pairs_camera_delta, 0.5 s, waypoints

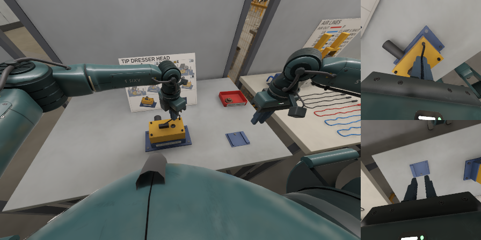R 289 1 447, 0 64 77, -99 13 -10, 20. L -30 -15 534, 3 61 79, 66 58 -48, 4. Base. Head -10 50. Camera 1394, 0 -64 -77

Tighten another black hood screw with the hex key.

R: position x=+0 y=+0 z=+1 rotation rx=-0.1 ry=+0.1 rz=+0.2 | L: position x=-4 y=-29 z=+26 rotation rx=+0.4 ry=+43.5 rz=+51.1 grip=-4 | base forward=+0 left=+0 turn_left=+0.0 | head pan=-0.1 tilt=-0.1
